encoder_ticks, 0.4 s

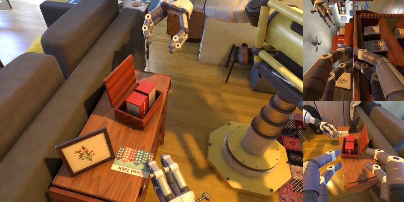R joints 54 68 -19 139 -95 73 -75, 608 -303 250, 61 52 -60, 70 -70 12, 92, tips 29 -59 235, 29 59 234, -29 59 235, -29 -59 235. L joints 88 47 -117 85 -154 -53 -130, 773 143 1, 10 -100 0, 0 0 -100, 0, tips 29 10 235, 29 -14 234, -29 -14 234, -29 14 235. Torso joints 336. Camera 918 483 759, -22 -64 -73, -95 32 0
2661,2820,1832,3625,964,2884,1194,92,29,-59,235,29,59,234,-29,59,235,-29,-59,235,3054,2582,716,3017,297,1449,568,0,29,10,235,29,-14,234,-29,-14,234,-29,14,235,336

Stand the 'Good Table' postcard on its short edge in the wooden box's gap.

2661,2820,1832,3625,964,2884,1194,92,29,-59,235,29,59,234,-29,59,234,-29,-60,235,3086,2615,705,3081,299,1499,601,0,29,7,233,29,-10,233,-29,-9,233,-29,9,233,336
